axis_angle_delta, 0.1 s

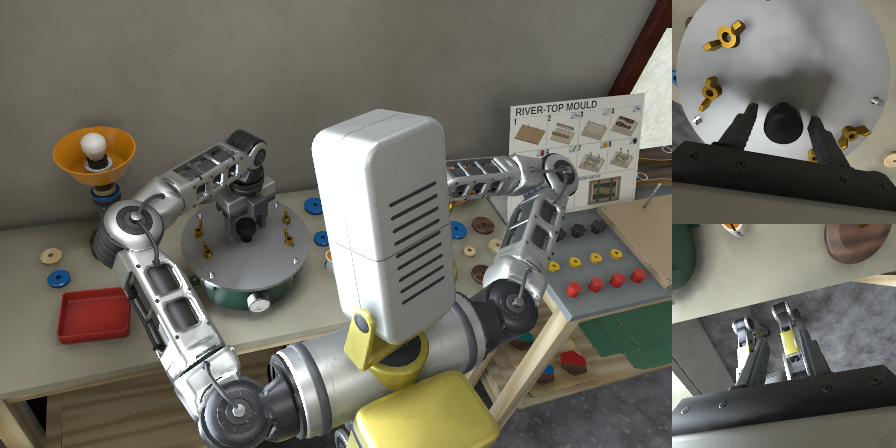R 257 -169 974, 0 0 -100, -14 -99 0, 38. L 492 49 922, 0 0 -100, 29 -96 0, 64. Base. Camera -272 316 1769, 60 -38 -71, -44 -89 11

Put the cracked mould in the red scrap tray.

left position: -0.1 0.1 0.6; rotation: 0.85 0.51 0.10 0.2
base: 0.0 0.0 0.0
